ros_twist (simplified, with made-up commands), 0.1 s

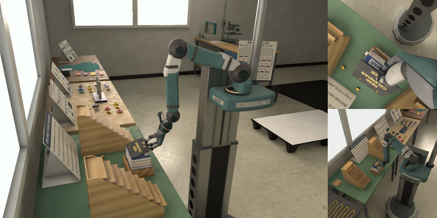R -72 -468 977, -13 -92 -38, -4 38 -92, 0, tips 15 39 123, 21 52 124, 4 52 124. Base. Camera 1218 -820 1750, -87 31 -38, 33 94 2

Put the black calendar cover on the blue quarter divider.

twist: {linear: {x: -0.002, y: 0.008, z: -0.008}, angular: {x: 0.00, y: 0.00, z: 0.00}}
gripper: {position: 0.000}
thumb: {thumb_x: 0.000, thumb_y: 0.000, thumb_z: 0.000}
index: {index_x: 0.000, index_y: 0.000, index_z: 0.000}
middle: {middle_x: 0.000, middle_y: 0.000, middle_z: 0.000}
cmd_vel: {linear: {x: 0.000, y: 0.000}, angular: {z: 0.00}}
